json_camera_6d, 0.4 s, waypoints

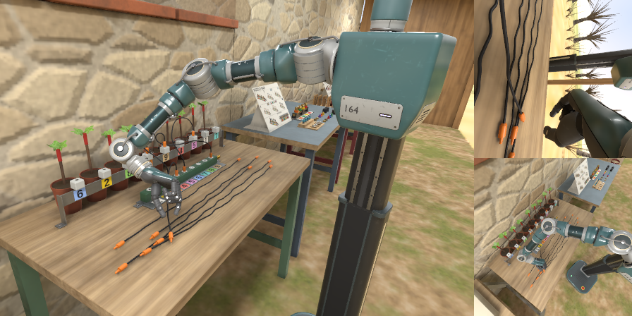R -196 157 836, 21 94 -28, 94 -11 32, 10, tips 15 29 125, 15 65 125, 6 44 74, -10 40 66, -21 39 59. Base. Camera 558, 6 -93 -37
{"arm": {"position": [-0.196, 0.157, 0.836], "rotation": [-0.273, 0.333, 0.903, 0.940, -0.110, 0.324], "gripper": 0.010, "thumb": [0.015, 0.029, 0.125], "index": [0.015, 0.065, 0.125], "middle": [0.006, 0.044, 0.074], "ring": [-0.010, 0.040, 0.066], "little": [-0.021, 0.039, 0.059]}, "base": [0.000, 0.000, 0.000]}

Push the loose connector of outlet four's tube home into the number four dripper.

{"arm": {"position": [-0.198, 0.220, 0.863], "rotation": [-0.235, 0.314, 0.920, 0.957, -0.089, 0.275], "gripper": 0.010, "thumb": [0.015, 0.029, 0.125], "index": [0.015, 0.065, 0.125], "middle": [0.006, 0.044, 0.074], "ring": [-0.010, 0.040, 0.066], "little": [-0.021, 0.039, 0.059]}, "base": [0.000, 0.000, 0.000]}
